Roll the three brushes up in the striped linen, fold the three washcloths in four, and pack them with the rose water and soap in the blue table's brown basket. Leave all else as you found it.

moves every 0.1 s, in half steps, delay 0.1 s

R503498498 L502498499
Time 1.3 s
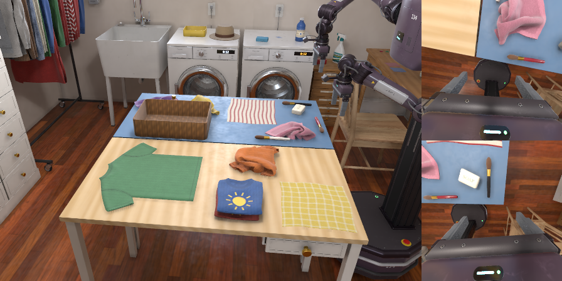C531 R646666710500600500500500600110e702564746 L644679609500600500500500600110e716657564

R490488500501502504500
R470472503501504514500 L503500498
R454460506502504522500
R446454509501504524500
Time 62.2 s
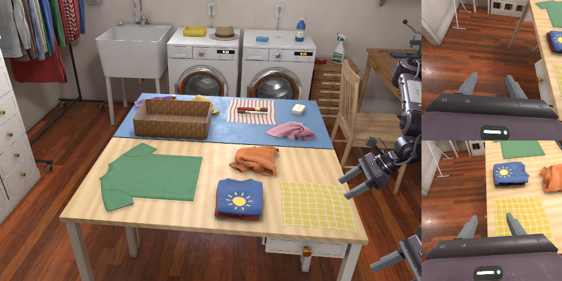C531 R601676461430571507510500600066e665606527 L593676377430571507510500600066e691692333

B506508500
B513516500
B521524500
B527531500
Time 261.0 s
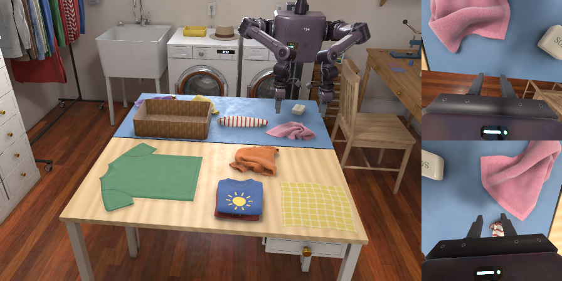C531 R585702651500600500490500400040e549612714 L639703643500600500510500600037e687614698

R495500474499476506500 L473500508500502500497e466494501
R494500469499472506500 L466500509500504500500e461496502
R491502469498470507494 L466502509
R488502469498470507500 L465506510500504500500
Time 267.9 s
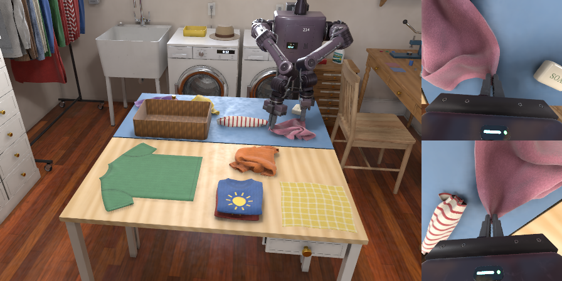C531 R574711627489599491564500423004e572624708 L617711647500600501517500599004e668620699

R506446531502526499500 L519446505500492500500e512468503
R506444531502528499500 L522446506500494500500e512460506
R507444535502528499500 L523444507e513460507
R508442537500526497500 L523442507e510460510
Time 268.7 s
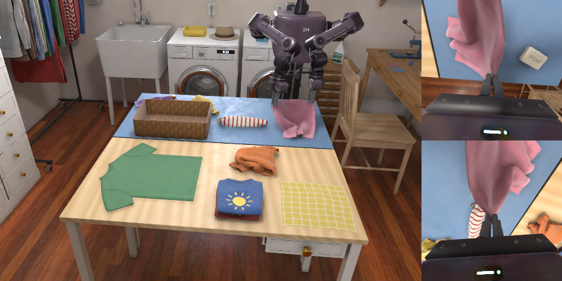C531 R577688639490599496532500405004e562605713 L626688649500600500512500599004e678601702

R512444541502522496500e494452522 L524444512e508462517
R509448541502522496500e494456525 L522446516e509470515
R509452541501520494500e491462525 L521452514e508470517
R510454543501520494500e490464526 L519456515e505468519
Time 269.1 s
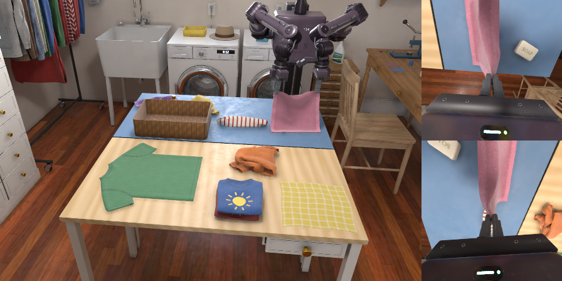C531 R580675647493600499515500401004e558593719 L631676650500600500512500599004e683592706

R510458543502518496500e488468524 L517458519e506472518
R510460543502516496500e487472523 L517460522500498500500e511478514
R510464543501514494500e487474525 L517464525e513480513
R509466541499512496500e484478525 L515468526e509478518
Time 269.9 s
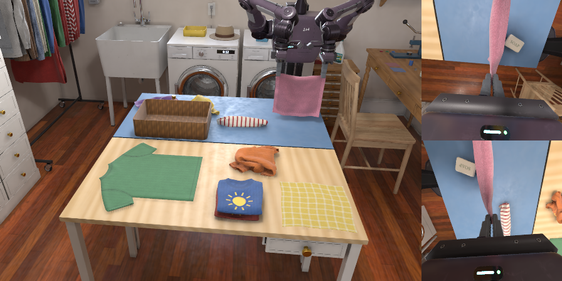C531 R584658665499600500490500400004e550579733 L638658660500600500511500599004e690579716

hold
hold
hold
hold
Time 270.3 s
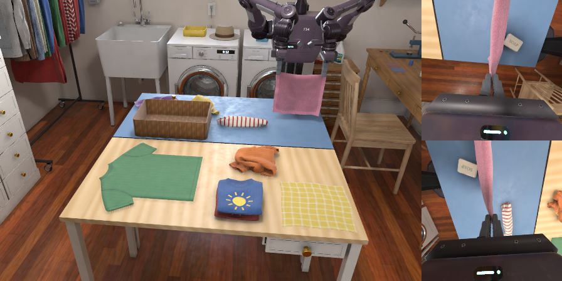C531 R584657666500600500490500401004e550578734 L639658660500600501511499599004e691579716

hold
R501498504 L501498504
hold
hold
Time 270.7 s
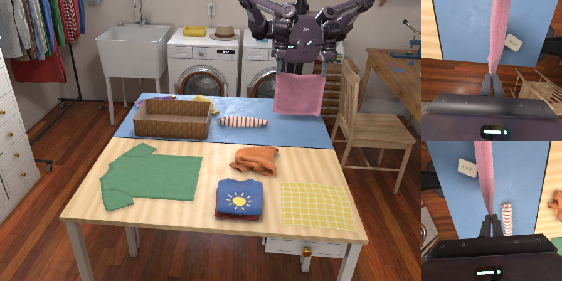C531 R584657666500600500490500401004e549578734 L639658660500600501511499599004e691578716

hold
hold
hold
hold
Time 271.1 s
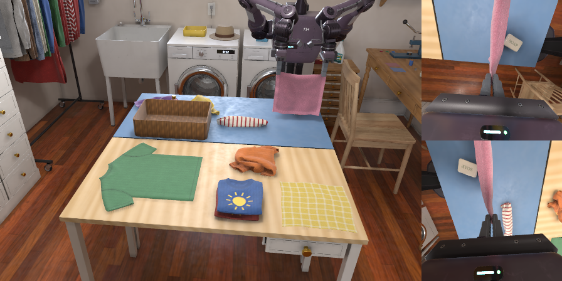C531 R584657666500600500490500401004e549578734 L638658660500600501511499599004e691578716

hold
hold
hold
hold
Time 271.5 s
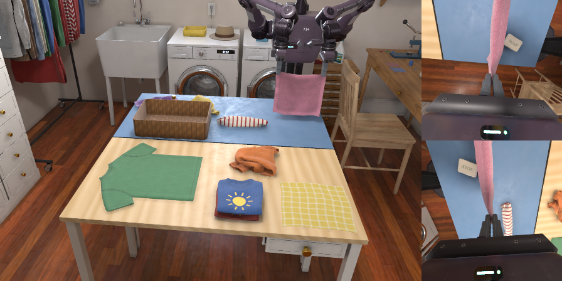C531 R584657666500600500490500401004e549578734 L639658660500600501511499599004e691578716

hold
hold
hold
hold
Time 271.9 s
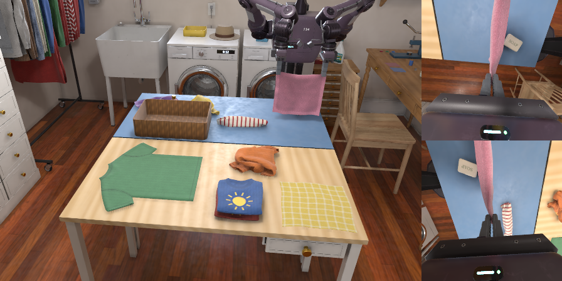C531 R584657666500600500490500401004e549578734 L639658660500600501511499599004e691578716

hold
hold
hold
hold
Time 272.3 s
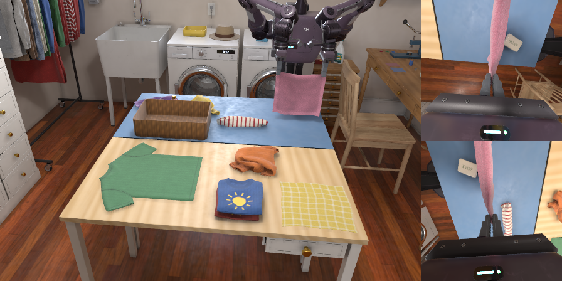C531 R584657666500600500490500401004e549578734 L639658660500600501511499599004e691578716

hold
hold
hold
hold
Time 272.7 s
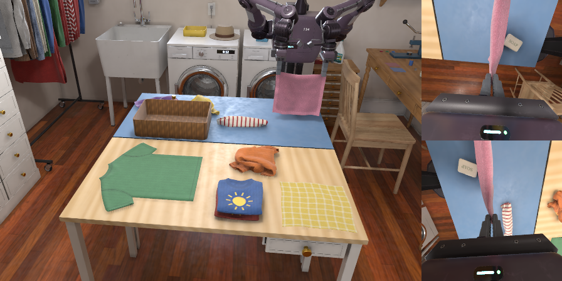C531 R584657666500600500490500401004e549578734 L639658660500600501511499599004e691578716

hold
hold
hold
hold
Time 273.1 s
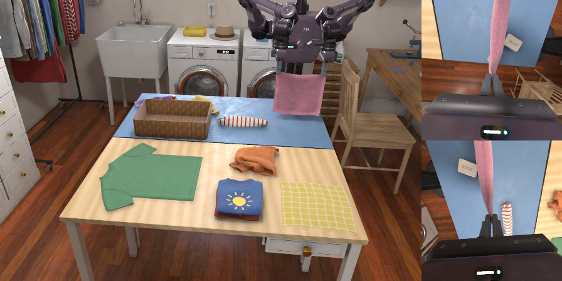C531 R584657666500600500490500401004e549578734 L639658660500600501511499599004e691578716

hold
hold
hold
R503500518499502498500 L502500519
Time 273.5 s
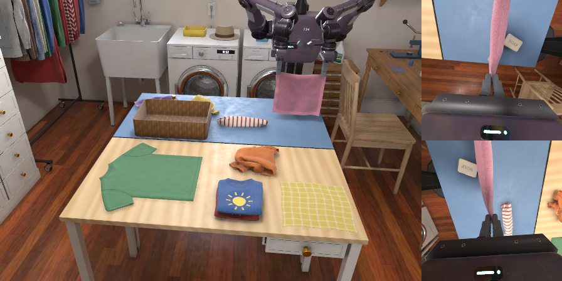C531 R584657666500600500490500401004e549578734 L639658660500600501511499599004e691578716

R504502532 L501502534
R503504536 L502504539
R503508533 L503508533
R504516528502500499500 L502514526500498500500
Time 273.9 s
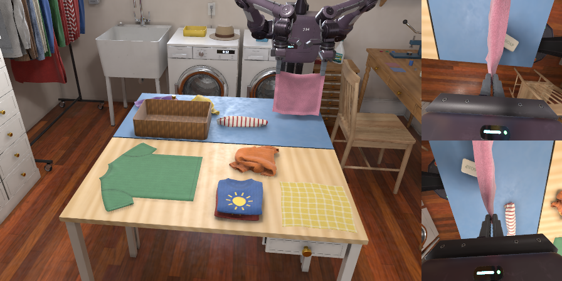C531 R584658671500600500489500401004e545578736 L639658666500600500511500599004e695578717

R503522520 L503522520
R500528510 L501526512
R500528503 L500528503
R499526488 L499526488
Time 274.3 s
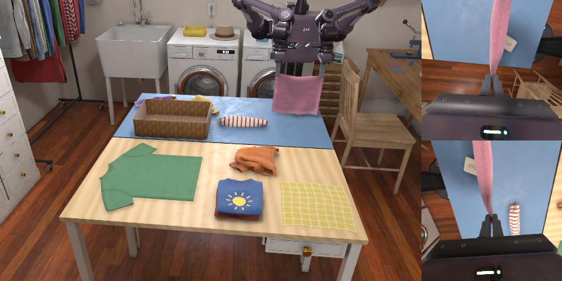C531 R585663675501600500489500401004e541580737 L639663670500600500510500599004e698580716

R499524476 L499524476
R498522468 L500524470
R497524470 L500524470
R498522471 L498522471
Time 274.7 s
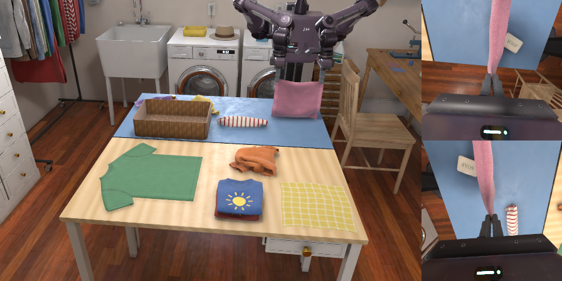C531 R584669670501600501489501401004e543583733 L639669665500600501510499599004e696583713

R499522473e522512480 L496522472
R496522472 L498522471
R497522470 L498522471e472516486
R497522470 L497522470
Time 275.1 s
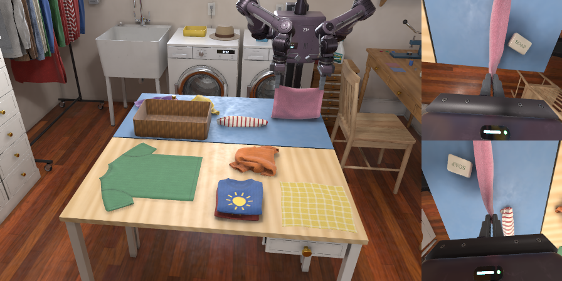C531 R583675663501600500489501401004e547586728 L638675657500600501510499599004e691587710

R498524471 L497522470
R498522471 L500524470
R498522471e516534472 L498524471
R499524473e516536472 L499524473
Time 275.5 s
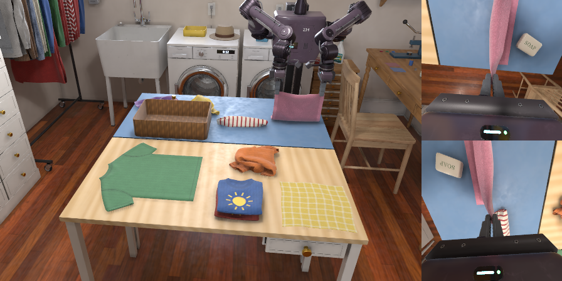C531 R583680655501600500489501401004e551590724 L637680650500600501510499599004e686591707

R498524474 L498522474e475536481
R498522474 L498522474e475538481
R498522474 L499524476
R499522476e523534477 L500522477
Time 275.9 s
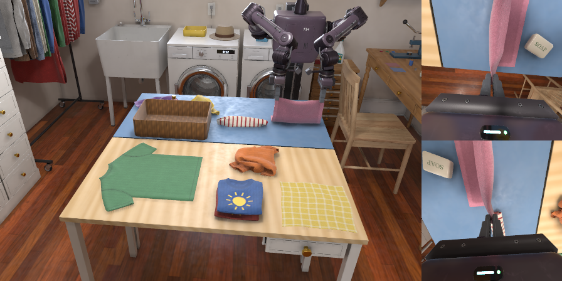C531 R582686649501600501489501401004e554595719 L636686643500600501510499599004e682597704

R500522477e523540477 L498520478
R497520477e525536480 L497520477
R497520477 L498522478e466544489
R498520478 L500520480
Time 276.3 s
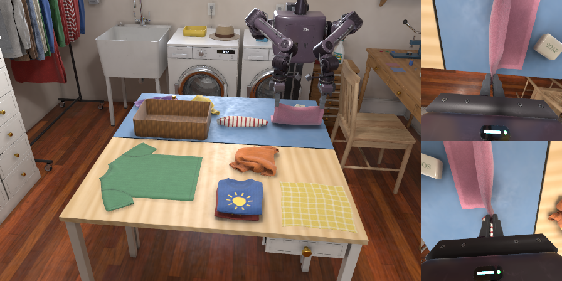C531 R582690644501600501489501401004e558602715 L636690638500600501510499599004e676602702

R500522480 L500522480
R498520481 L500520480
R498518484e531540484 L499520483
R500510490e521534488 L500510490
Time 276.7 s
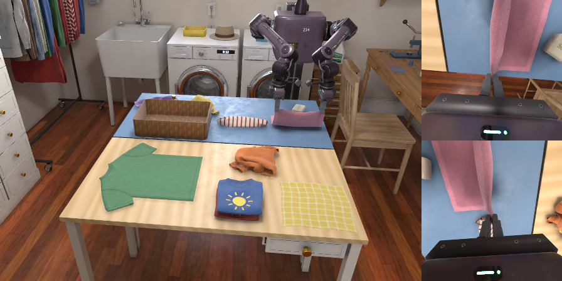C531 R581695638501600501489501401004e563607712 L635695633500600501510499599004e670610701

hold
hold
hold
R499498506
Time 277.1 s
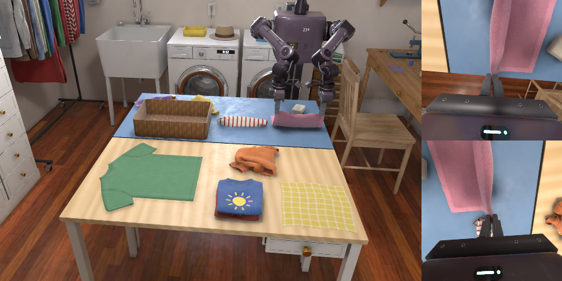C531 R581696636501600500489500401004e565610711 L635696631500600500511500599004e668612701

hold
L504502505
hold
hold
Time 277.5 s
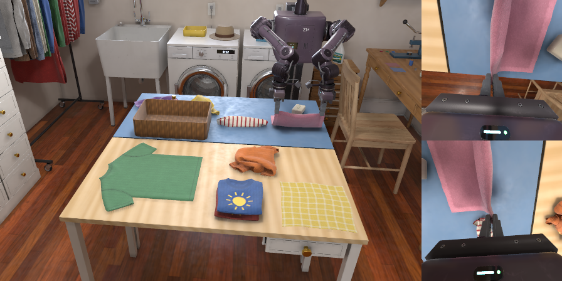C531 R581696636501600500489500401004e565611711 L635697631500600500510500599004e668612701

hold
R501500517 L506502518
R501502527 L508502529
R502502532498500501500 L507500532
R503502530 L506500534
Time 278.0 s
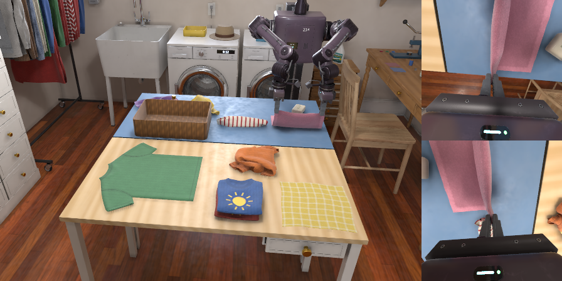C531 R581697639501600500489500401004e562609712 L636697633500600500510500599004e672610700

R503504530 L506504534
R504506532 L504506532
R503508533 L504508532
R503510533 L506510534
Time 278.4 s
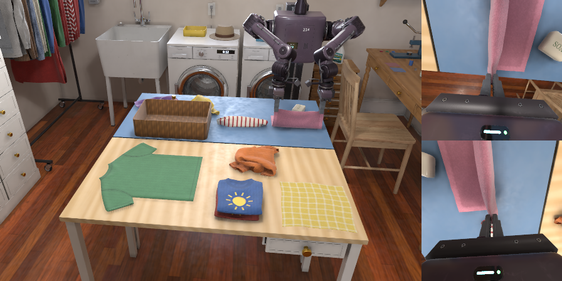C531 R582698645500600500489500401004e555607714 L637698640500600500510500599004e680607700

R503514533 L504512535
R504518535 L504516535
R503522533 L503522533
R503522533 L504524532
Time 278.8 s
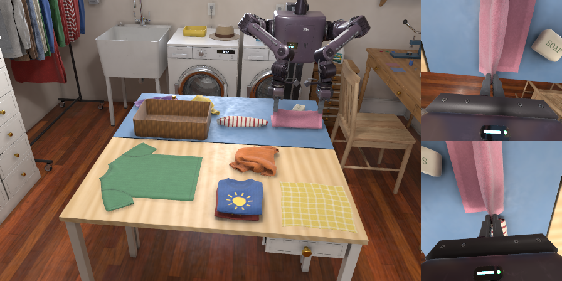C531 R582701652500600500489500401004e549607716 L637701647500600500510500599004e686606700

R504522532 L503524530
R503522530 L503522530
R502524529 L505522529
R502524526 L505524526
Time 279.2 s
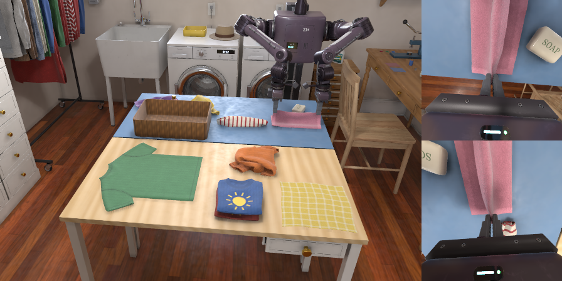C531 R583707658500600500489500401004e544609717 L638707653500600500510500599004e691608699

R503524523 L501524524
R502524522 L502524522
R502522519 L502522519
R502522519 L503522518
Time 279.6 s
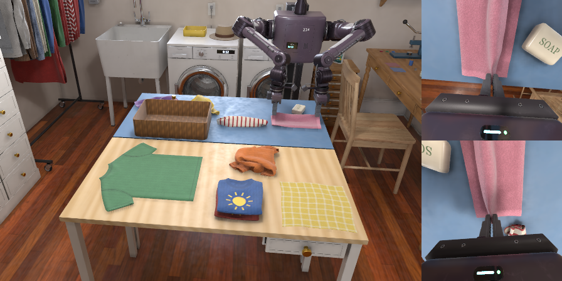C531 R584712663500600500489500401004e541612718 L639712658500600500510500599004e693611699

R502522516 L504522515
R501520512 L503522513
R501512507e509500495
Re509500495 L501504504
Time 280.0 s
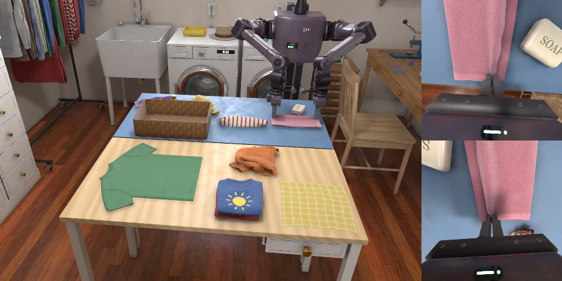C531 R584717666500600500489500401004e540614717 L639717661500600500510500599004e694613698

hold
hold
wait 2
L500498500
L499498498
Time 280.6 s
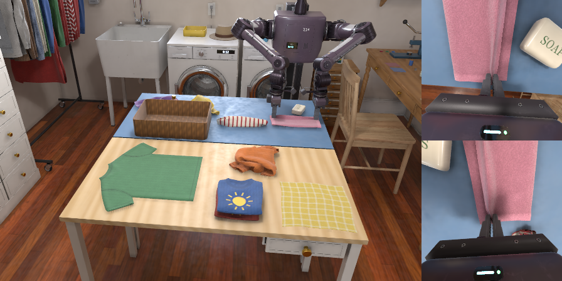C531 R584718666500600500489500401004e541614717 L639718661500600500510500599004e694614698

L500498500
hold
hold
R500500503500500503510 L501498504498502501510
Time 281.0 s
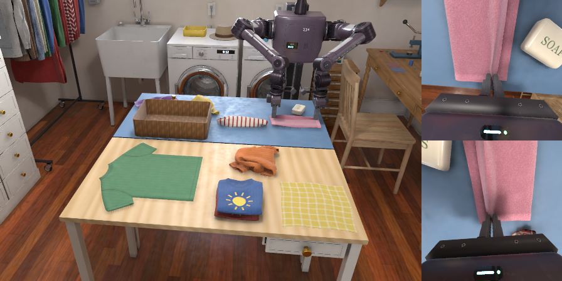C531 R584718666500600500489500401004e541614717 L639718661500600500510500599004e694614698

R499502506500500503507 L501500504497502500507
L502500506
R501502507500500500515 L502500509500500500515
R500502510 L502500509
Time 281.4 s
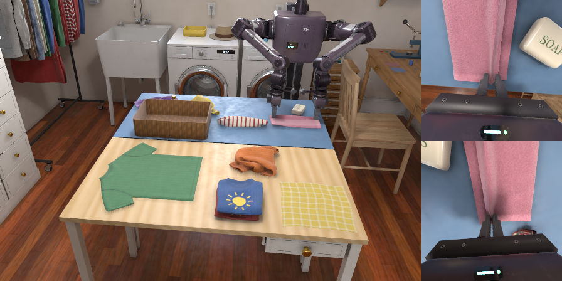C531 R584718667499600500490499401010e541614717 L639718662500600499511501599014e695613698

R502500509500500500515 L502500509500500500511
R502498509 L500498510
R501498507500502500507 L501498507500500500507
R501498507 L501500507
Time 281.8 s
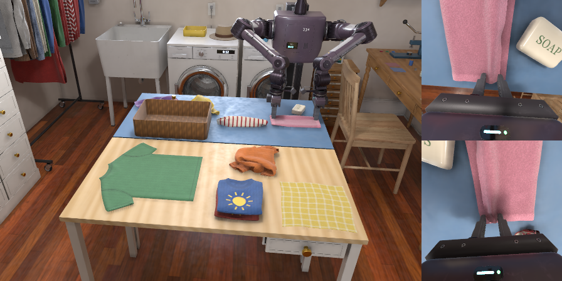C531 R584718668499600500490500401030e540614718 L639718663500600499511501599031e695613699

R501500507500500500504 L502500509500500500503
R501500507 L502498509
R502498506500500500497 L502498506
R502498506
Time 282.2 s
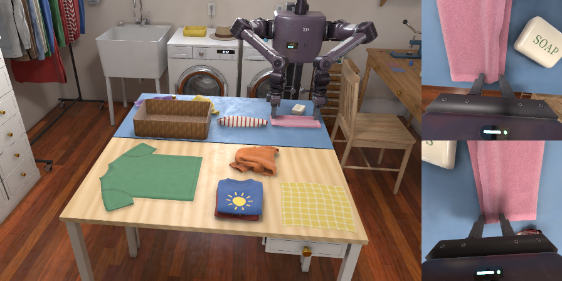C531 R584718669499600500489500401035e539614718 L639718664500600499511501599034e696613699

hold
R501500502500500500509
hold
hold
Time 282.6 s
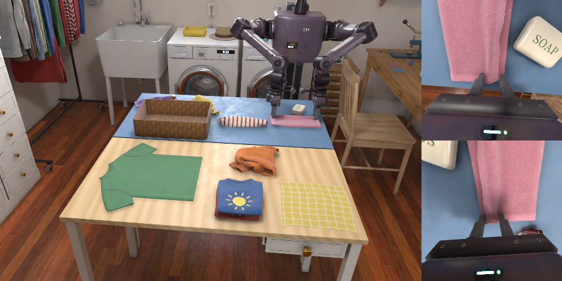C531 R584718670499600500489500401031e539614718 L639718664500600499511501599034e696613699

R500498503
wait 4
R500500500
hold
hold
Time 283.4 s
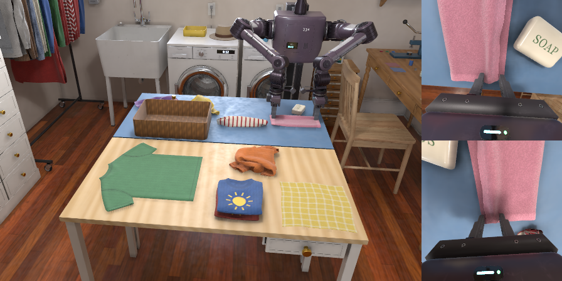C531 R584718670499600500489500401033e539614718 L639718664500600500511500599034e696613699

hold
R502482503500498500500 L500484503
R502466503502498499500 L499470506500498500500e498482504
R502468503 L499466506e498480504
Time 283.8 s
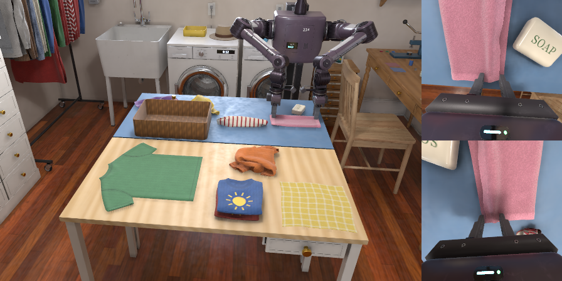C531 R584717670499600500489500401034e539613718 L639717664500600500511500599034e696613699

R501480504 L502472506e497488502
R500486503500502500500 L501476504e500490503
R501488502500504500500 L501478504
R501490502500506500500 L502478506
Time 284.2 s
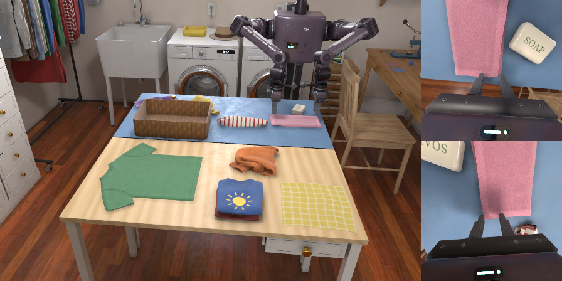C531 R584712670500600500489500401034e539611719 L639710665500600500510500599034e697609700

R501490502500508500500 L503478508
R500490500500510500500 L503478508
R500490500500512500500 L505478509
R502492499500516500500 L505478509
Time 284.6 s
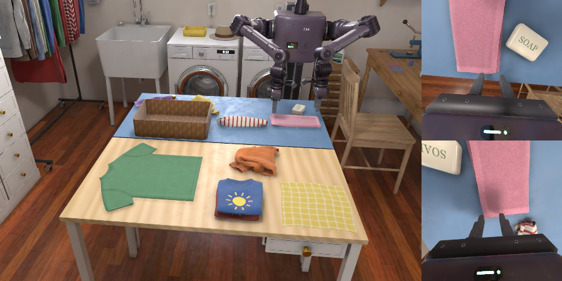C531 R584710669500600501482501402034e538610720 L639706666500600499510501599034e699606701

R500492497500518500500 L506478511
R500492497500520500500 L506480511
R500492497500524500500 L506482511
R502494496500526500500 L507482512
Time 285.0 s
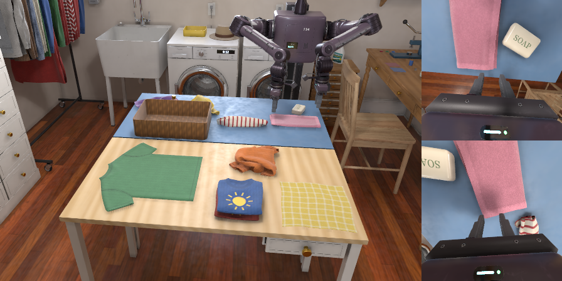C531 R584708668500600501468501405034e538610720 L641701668500600500510500599034e701604702

R501494494500528500500 L508482514
R501494494500530500500 L508486514
R499494493498532501500e509500495 L508488514
R501496492498534501500 L508488514
